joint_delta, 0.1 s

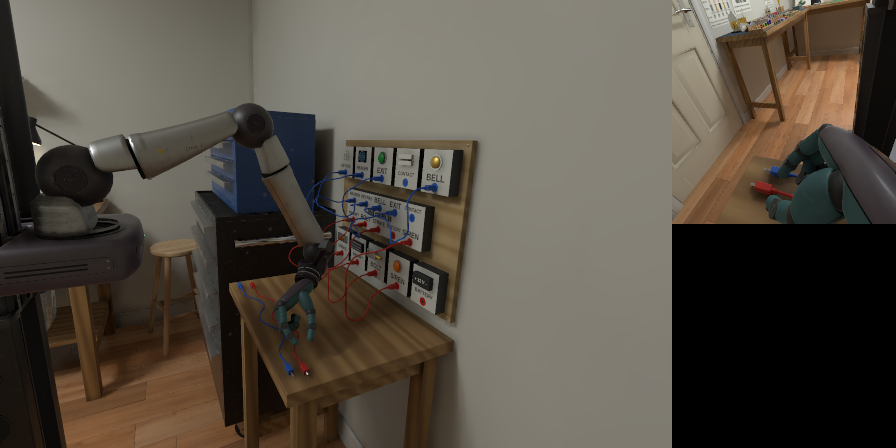R joints -1 71 -5 81 144 -75 37, 448 -185 53, 2 -72 -69, -100 -3 0, 11, tips 15 29 124, 15 65 125, 7 44 74, -10 40 66, -21 39 60. Torso joints 729. Base. Camera 200 -785 456, 46 86 -23, 89 -46 4

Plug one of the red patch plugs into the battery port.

R528526514470487492505499t500500500i499500500m500499499l499500500 B500500500
